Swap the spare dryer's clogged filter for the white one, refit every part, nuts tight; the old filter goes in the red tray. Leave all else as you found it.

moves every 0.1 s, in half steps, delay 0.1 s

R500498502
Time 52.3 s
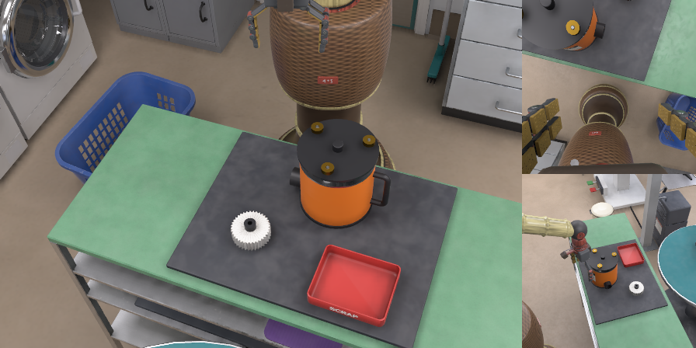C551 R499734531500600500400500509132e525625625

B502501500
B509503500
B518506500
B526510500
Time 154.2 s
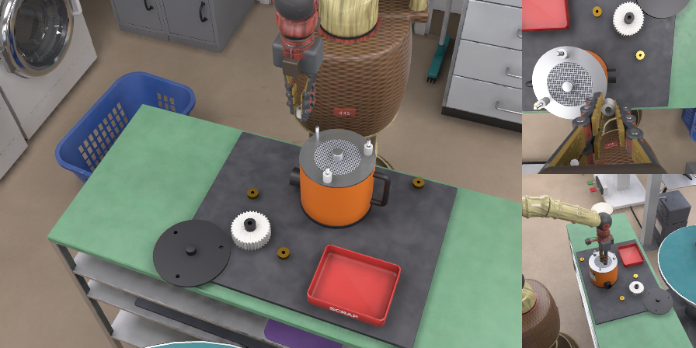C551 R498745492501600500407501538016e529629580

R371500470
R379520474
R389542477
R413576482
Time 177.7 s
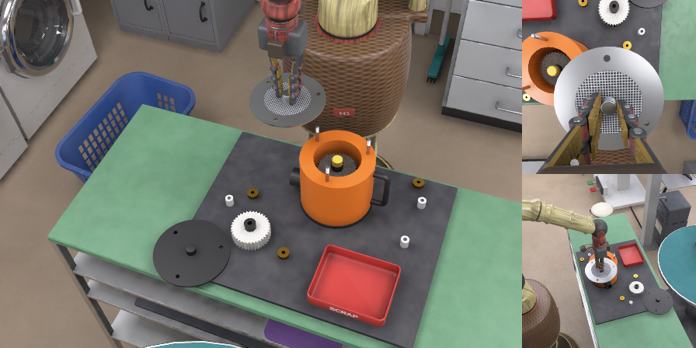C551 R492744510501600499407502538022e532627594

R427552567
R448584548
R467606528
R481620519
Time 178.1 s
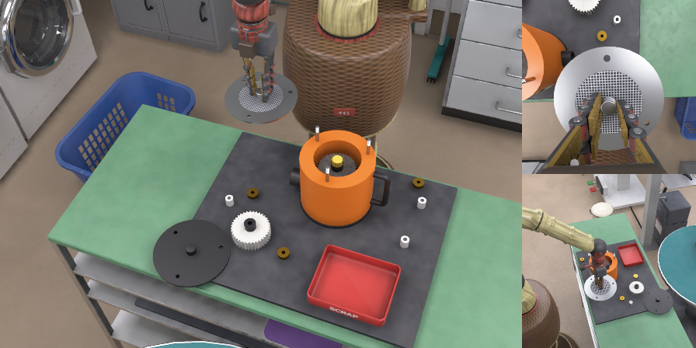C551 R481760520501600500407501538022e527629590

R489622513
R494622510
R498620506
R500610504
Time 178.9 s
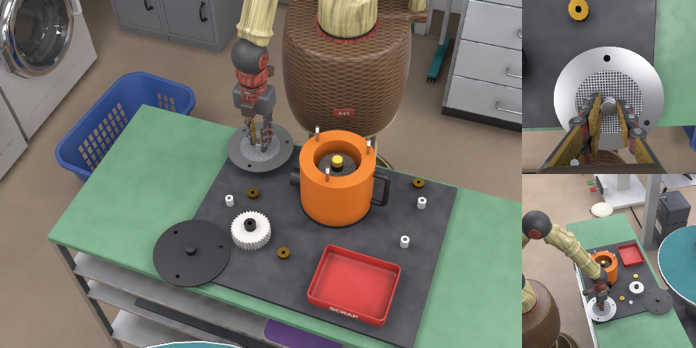C551 R478803522501600500407500538022e510645568

R502524502500500500510
R502510502
hold
hold
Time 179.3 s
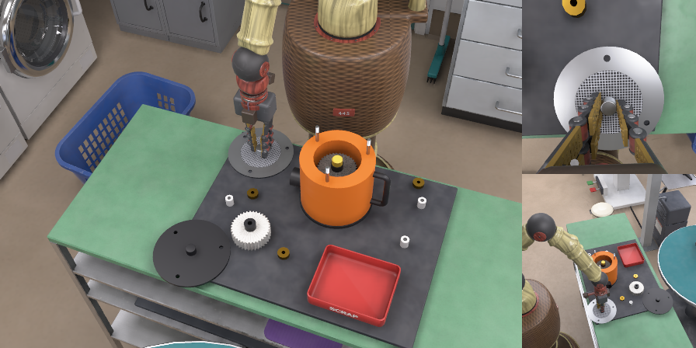C551 R478807522501600500407500538022e509647566

hold
hold
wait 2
R502498502
hold
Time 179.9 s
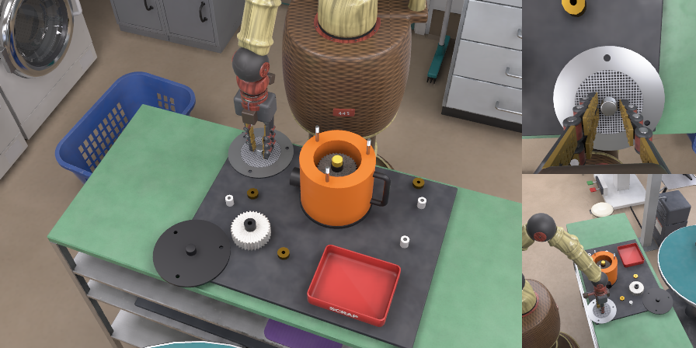C551 R478807522501600500407500538032e509647565

R504498500
R504498500
hold
hold
hold
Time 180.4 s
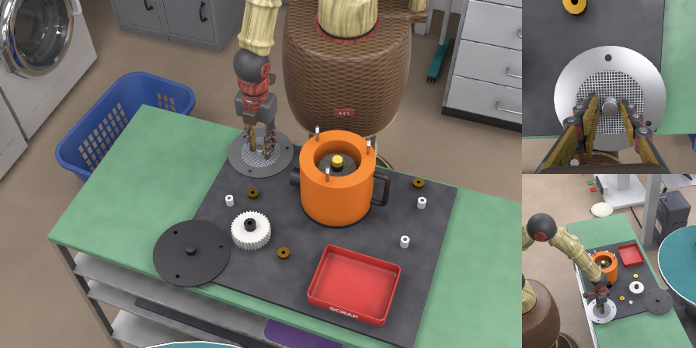C551 R479807522501600500407500538032e509647565

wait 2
R502468502
R502436502500500502512
R502406500
R506392500
R508382496
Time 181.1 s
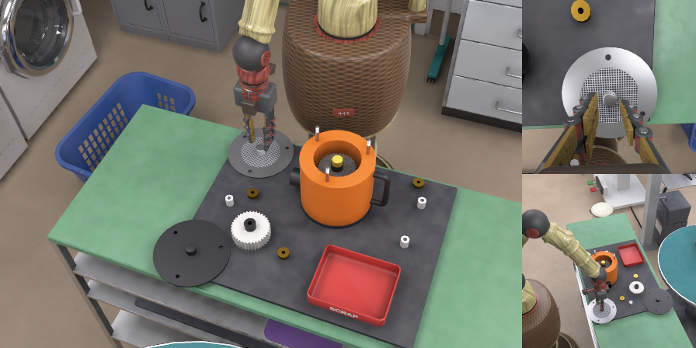C551 R479793522499600500407500538032e516639575

R510378492500500498500
R515376487
R523378481
R535386472
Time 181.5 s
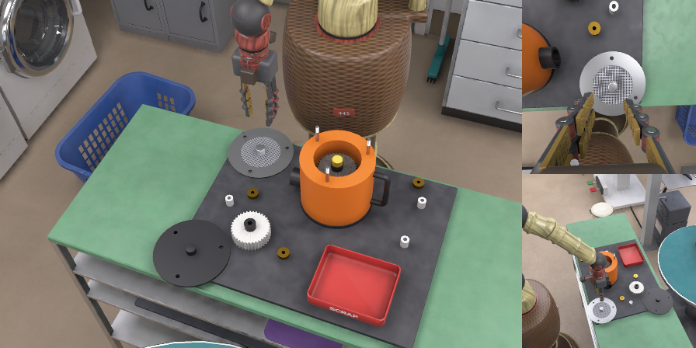C551 R481768520500600499407500538044e526630588

R548398460
R565424443
R582452430
R590478420
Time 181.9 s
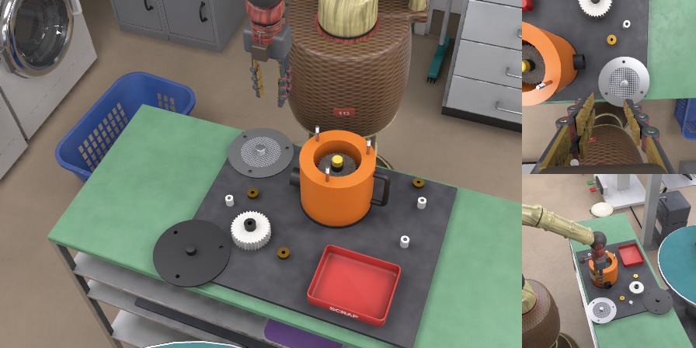C551 R493750510499600500407499538044e532627591

R592492418
R594500420
R592502424
R579510434
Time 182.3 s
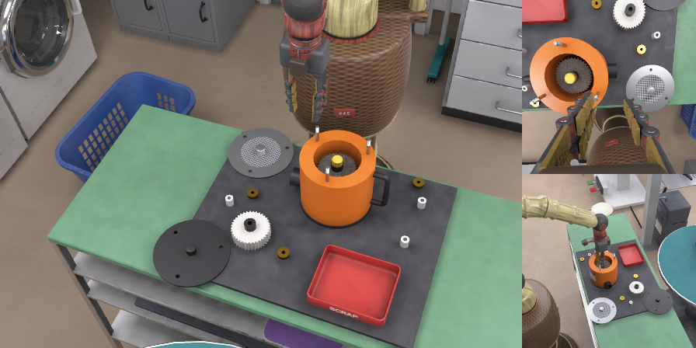C551 R512748493499600501407499538044e534629581

R565522445
R542530466
R521530483
R506518496
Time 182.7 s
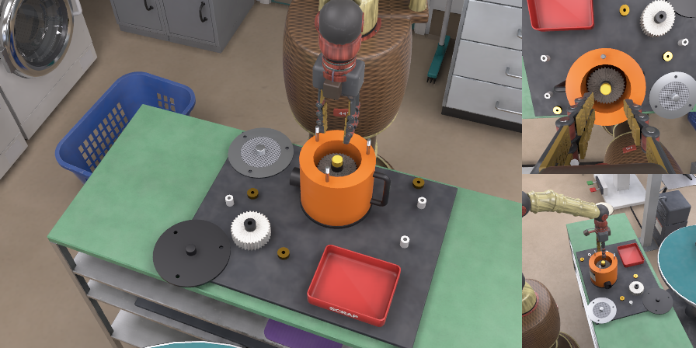C551 R524753483499600501407499538044e535632573

hold
hold
hold
hold
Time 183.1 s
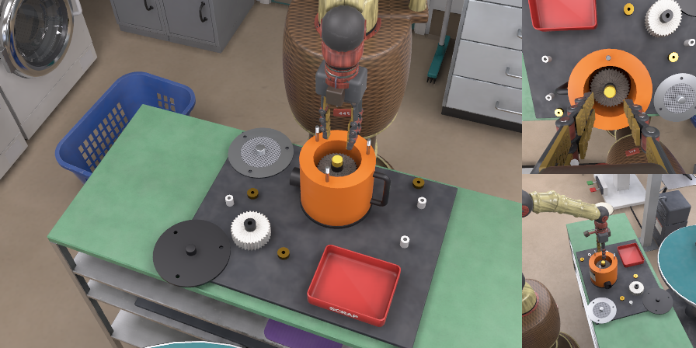C551 R524755483500600500407500538044e535632572

R496498502
hold
R496498502
hold
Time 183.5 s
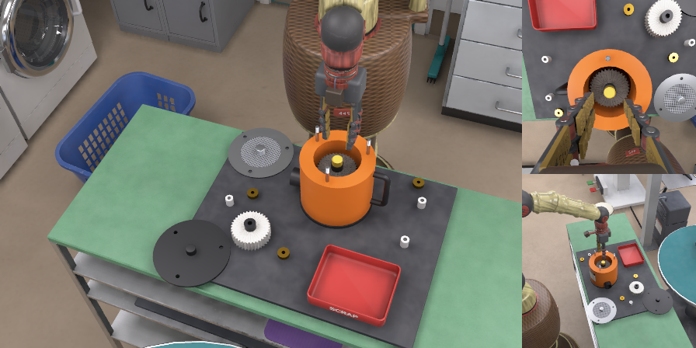C551 R524755482500600500407500538044e535632572

hold
hold
R498518502500500500490
R498544502
R498566502
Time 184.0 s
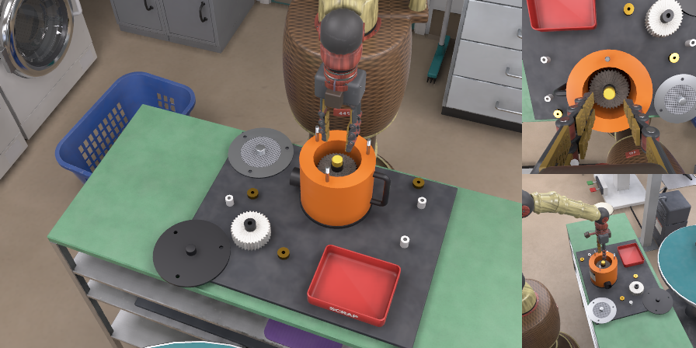C551 R524760482500600500407500538044e535634570

R498570502
R500560504
R500540504498500500460
R498518504
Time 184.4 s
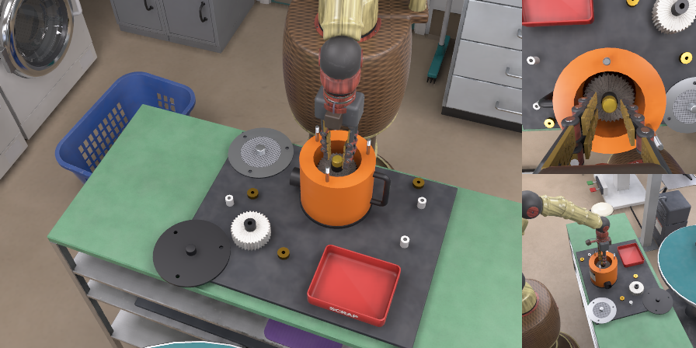C551 R524773482500600500407500538027e534637563

hold
R500498502
hold
hold
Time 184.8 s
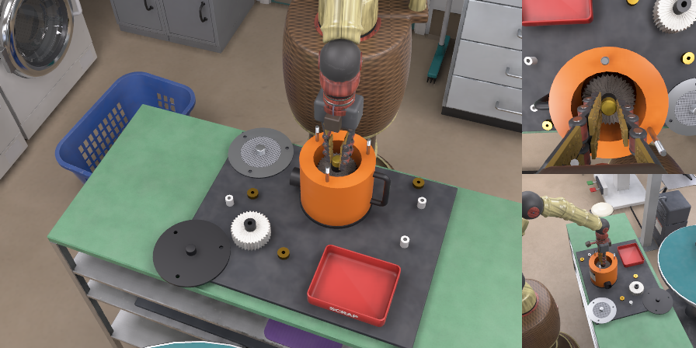C551 R523774482500600500407500538022e534638563

hold
hold
R500492502
R500484502
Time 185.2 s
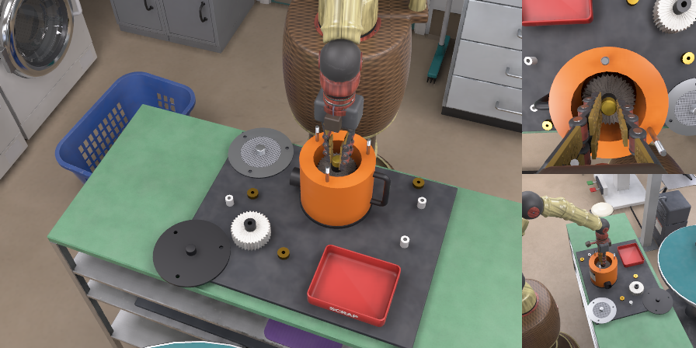C551 R523774482500600500407500538022e534638563

R500476502
R500466502
R500462504
R500464504
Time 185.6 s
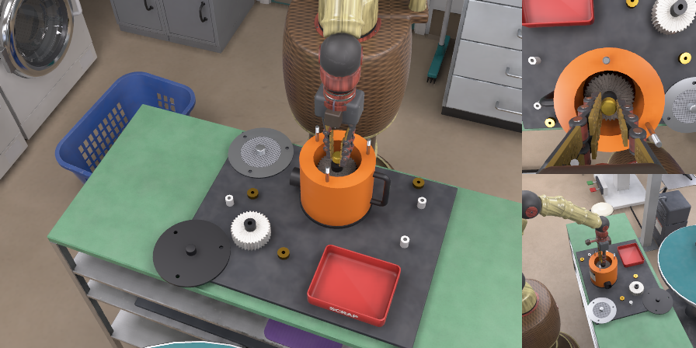C551 R524768483500600500407500538022e534636566

R498456500
R498446500
R498436502
R502432502
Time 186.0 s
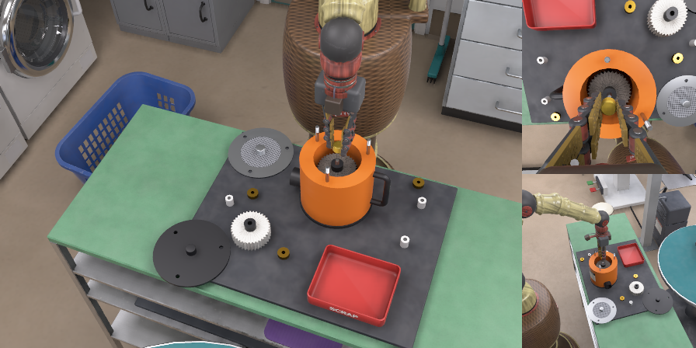C551 R524758482500600500407500538022e535633571

R516432495
R537438484
R568456467
R594476455
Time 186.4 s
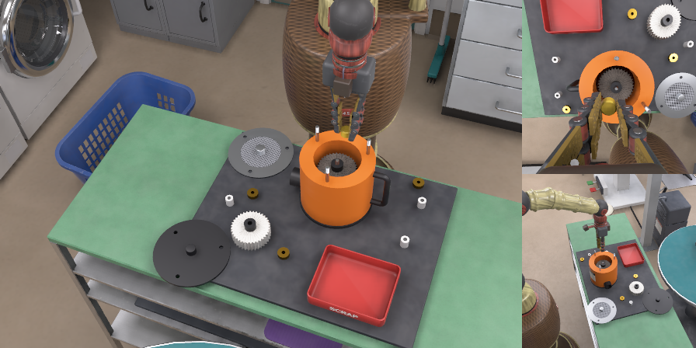C551 R534745477500600500407500538022e538631573

R609492447
R609500447
R600526453
R586554462
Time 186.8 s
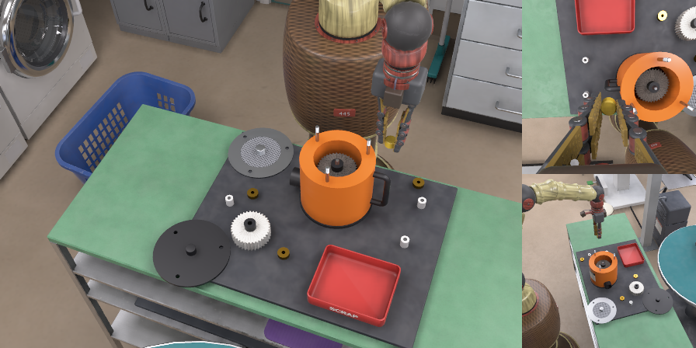C551 R557749466499600501407499538022e545635563

R565586471
R547604478
R531616485
R518618491
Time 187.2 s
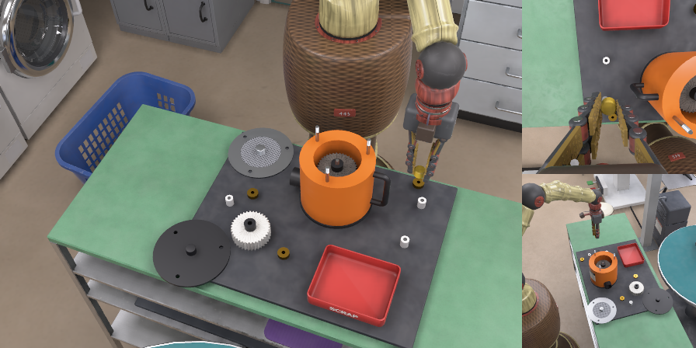C551 R566768462499600501407499538022e550644550

R512620497
R508620498
R502610500
R498594502
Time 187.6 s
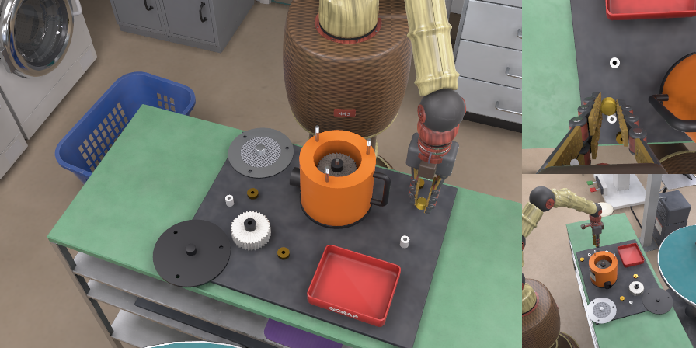C551 R569793460500600501407500538022e553655539

R496572504
R496554504
R496534504
R498524504500500500510
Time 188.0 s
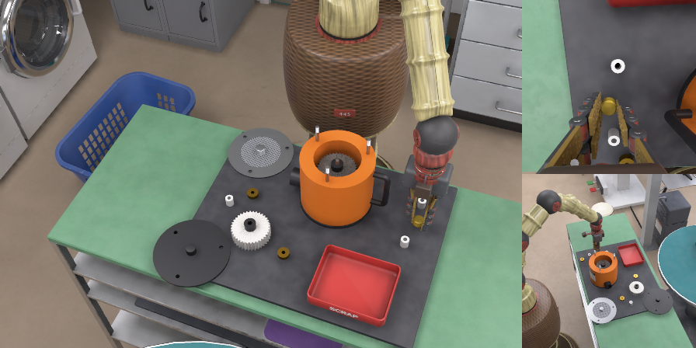C551 R569806461500600500407500538022e554661533

R498510502
hold
hold
hold
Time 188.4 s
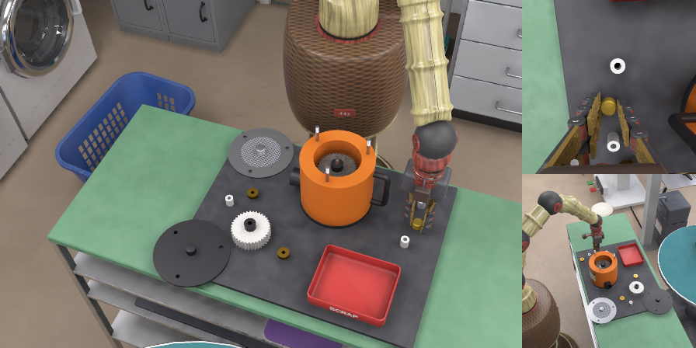C551 R569808461500600500407500538032e554662532

hold
hold
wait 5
R498466502
R498434504500500500514
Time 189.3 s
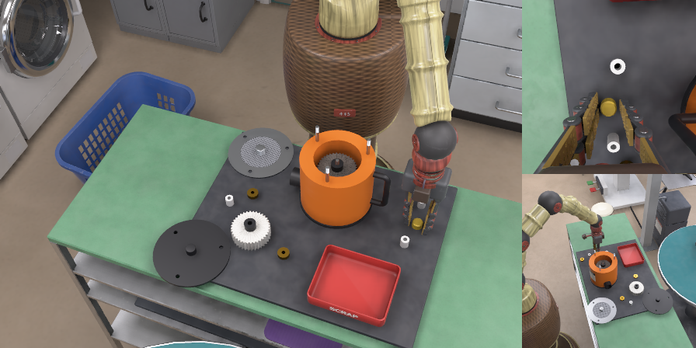C551 R568806461500600500407500538032e554661533

R498402502
R496390508
R492376506
R486372507
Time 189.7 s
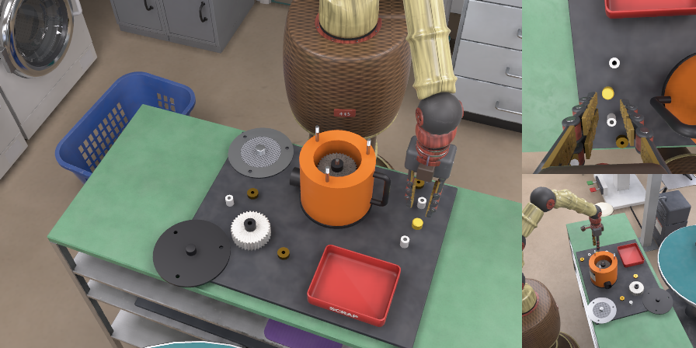C551 R568784461500600500407500538040e552650544

R479372511
R471376517
R455382524
R436396531
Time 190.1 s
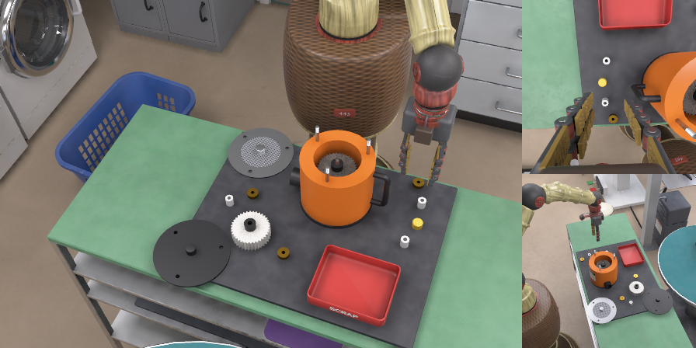C551 R562758464500600499407500538046e548639557

R414426542
R395460553
R387484557
R389496557
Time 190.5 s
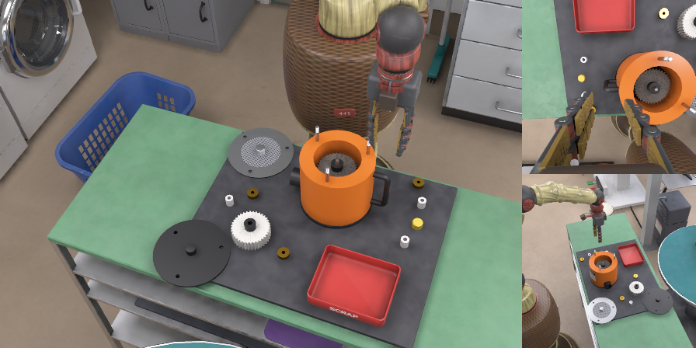C551 R542748474501600500407501538046e540633569

R401510549
R418522542
R447530527
R471530515
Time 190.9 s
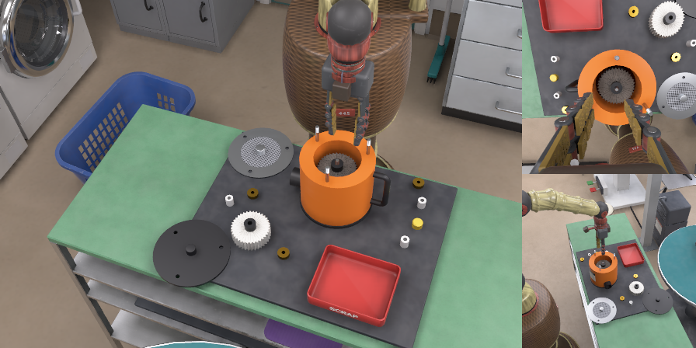C551 R525752482501600500407501538046e535632573

R490520506
hold
R500498504
hold
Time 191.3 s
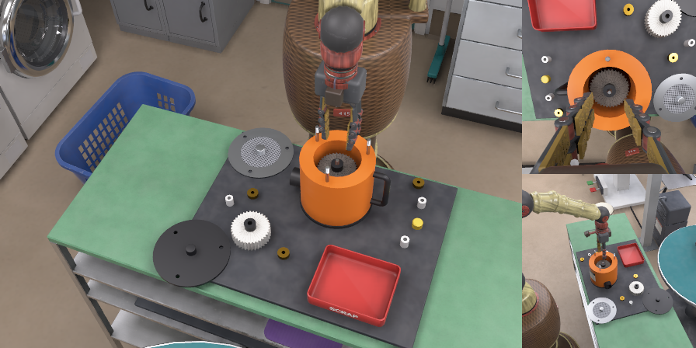C551 R524755482500600500407500538046e535632572

hold
hold
R498524502500500500491
R498556502
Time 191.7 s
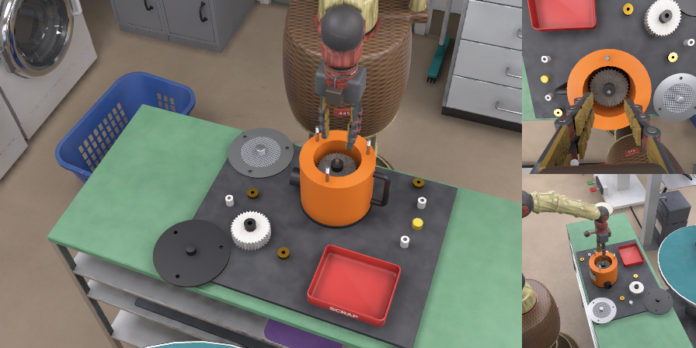C551 R524757482500600500407500538046e535633571

R498582502
R498588502
R498576504
R498552504498500500476
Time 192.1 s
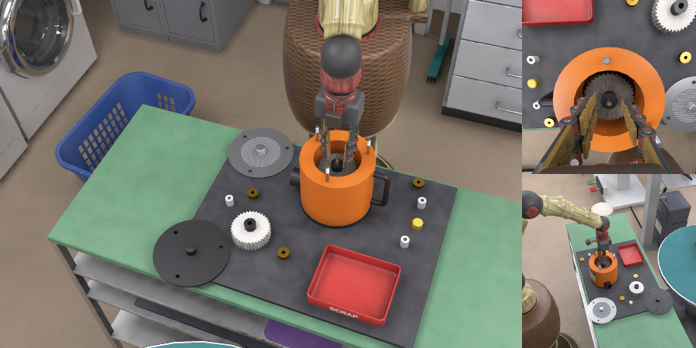C551 R524775482500600501407499538037e534638562

R498524502
hold
hold
hold
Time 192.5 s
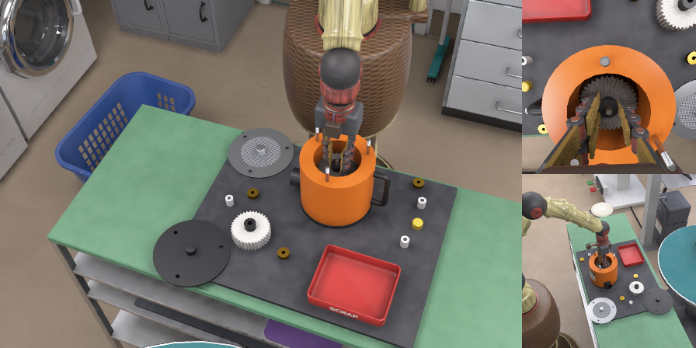C551 R524778482500600500407500538026e533639561

hold
hold
hold
R500488504
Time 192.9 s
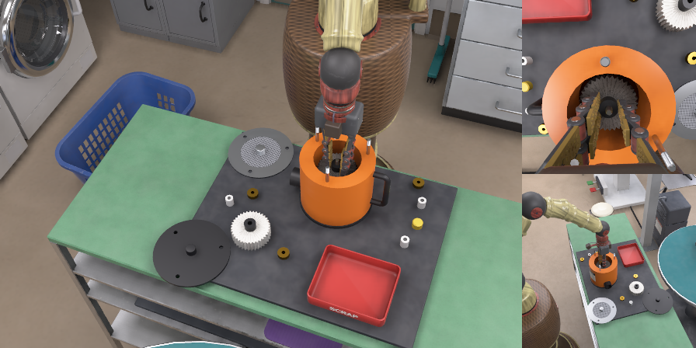C551 R524778482500600500407500538025e533639561

R500478504
R498466502
R498456502
R498446502
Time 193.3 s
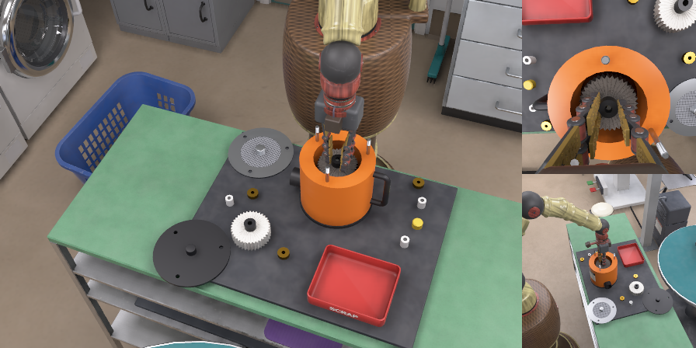C551 R524771483500600500407500538025e534637564

R500440502
R500436502
R498438502
R498438502
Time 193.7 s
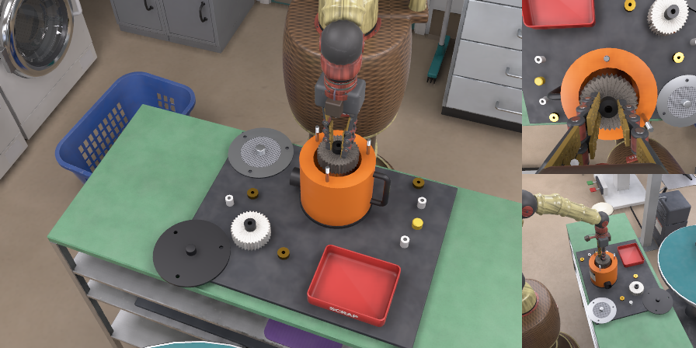C551 R524760482500600500407500538025e535633570

R498438502
R498438502
R498438500
R501436484
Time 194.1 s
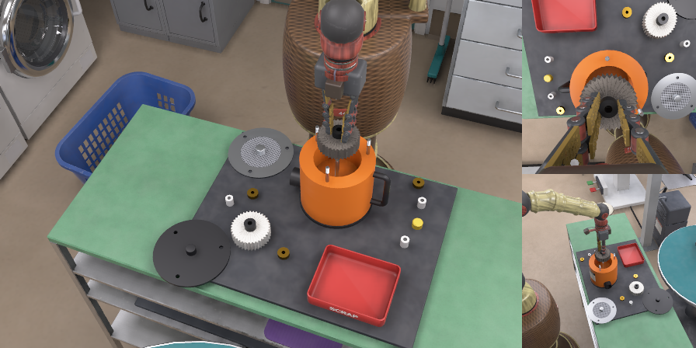C551 R524747482500600500407500538025e535630575

R502436458
R504456422
R505476392
R508492378
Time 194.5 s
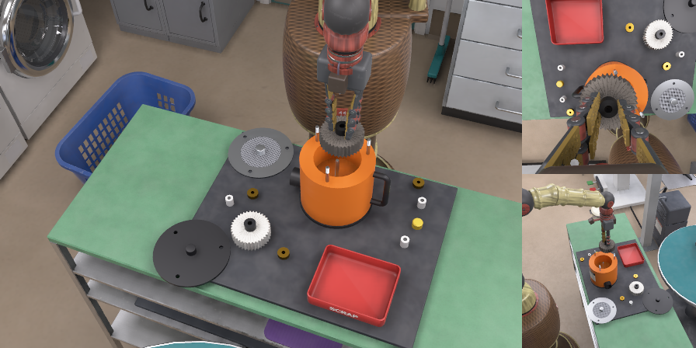C551 R525738467500600501407499538025e535633565

R508496376
R508498380
R508502384
R505526392
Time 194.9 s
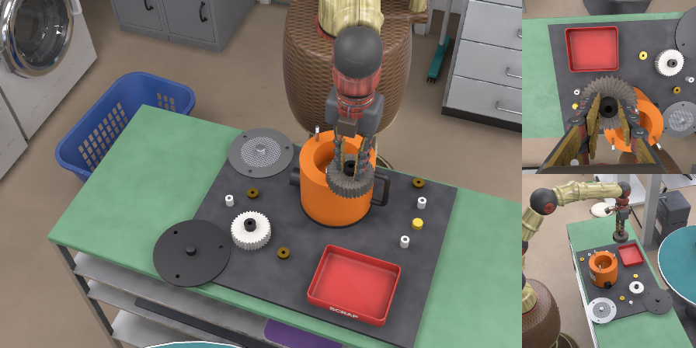C551 R527738437500600501407499538025e535645542

R505556404
R503590428
R502608452
R501618476
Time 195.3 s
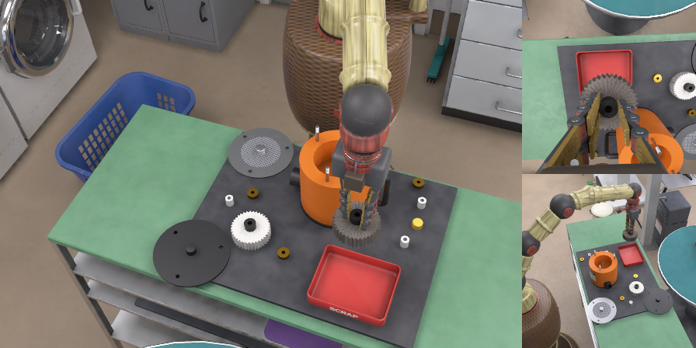C551 R528755423500600502407499538025e534660526

R501618488
R498610496
R498598498
R498576502
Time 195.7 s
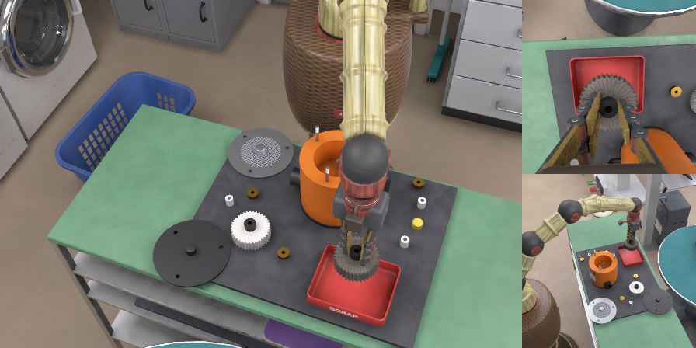C551 R528779421500600501407500538025e534670519

R498554504
R498532504
R498522506
R498510504
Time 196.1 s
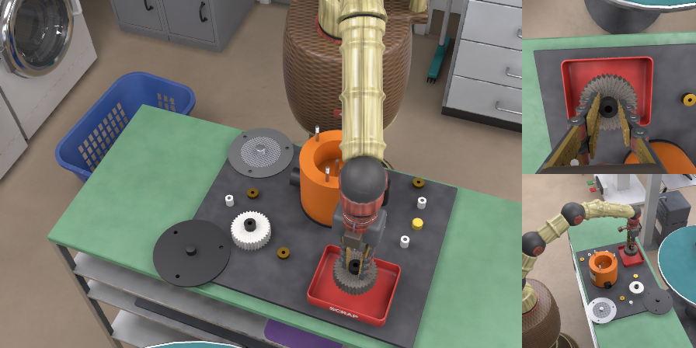C551 R528788421500600500407500538025e534674517

hold
hold
hold
R498522504
R500544504
